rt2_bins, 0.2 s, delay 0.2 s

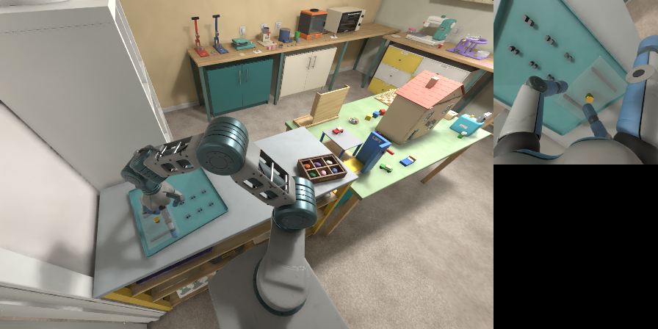R 467 267 906, 11 2 -99, -9 100 1, 45, tips 0 -32 158, 124 0 138, 0 32 158, -124 0 138. Base. Head -25 49. Camera 11 129 1565, 60 -28 -75, -43 -91 0

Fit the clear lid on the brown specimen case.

0 129 137 118 126 133 128 183 128 128 128 128 128 128 128 128 128 128 128 128 128 128 128 128 128
